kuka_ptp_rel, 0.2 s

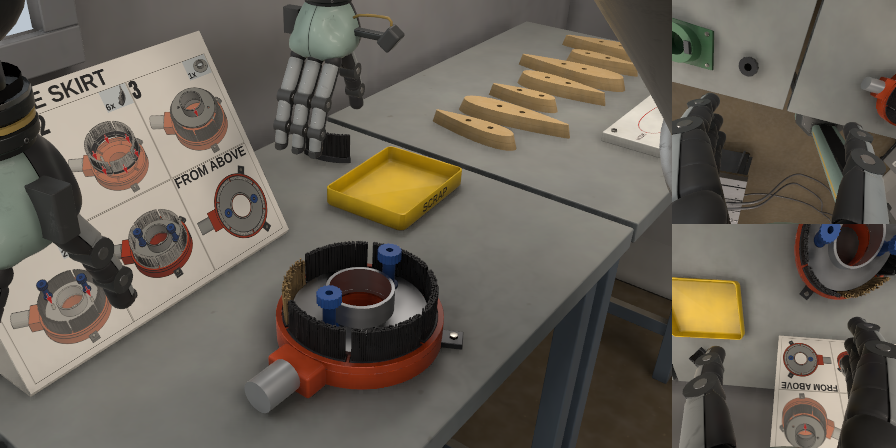R joints 116 21 -106 91 -84 24 68, 549 -102 202, 0 0 -100, 0 100 0, 126, tips 0 -75 145, 23 74 147, 0 74 147, -23 74 147. L joints -15 136 13 106 -67 40 -143, 464 431 268, 0 0 -100, 0 -100 0, 126, tips 0 76 145, 23 -74 147, 0 -74 147, -23 -74 147. Torso joints 730. Base. Camera 121 671 593, 40 -75 -53, -88 -48 0

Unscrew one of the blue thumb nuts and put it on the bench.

R: PTP_REL {A1 0.04, A2 0.10, A3 0.00, A4 0.13, A5 0.03, A6 0.00, A7 0.05}
L: PTP_REL {A1 0.08, A2 0.00, A3 0.03, A4 0.10, A5 -0.03, A6 -0.01, A7 0.07}
